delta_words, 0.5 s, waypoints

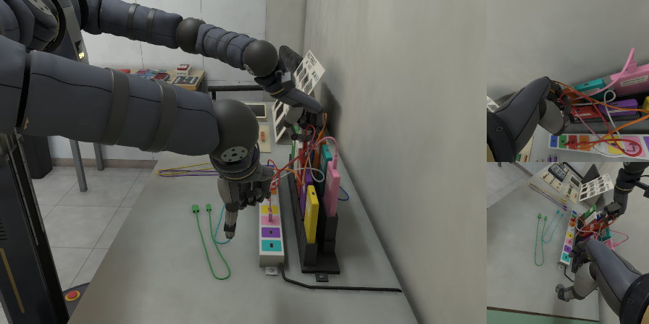R -10 352 514, 0 100 0, 21 0 98, 44, tips 15 6 120, 15 87 121, 6 44 74, -10 40 66, -22 39 59. L 145 334 798, 3 100 -1, -95 2 -31, 0, tips 18 -38 106, 19 -53 109, 7 -45 63, -10 -43 56, -22 -42 51. Base. Camera 1265, 0 44 90, 100 -1 0

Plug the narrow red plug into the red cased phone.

R right 0 tipaway 1t500500500i500499499m500500500r500500500l500500500 L left 1 down 13 near 2 tipright 1t504476483i506524480m500500500r500500500l501500500 B500500500
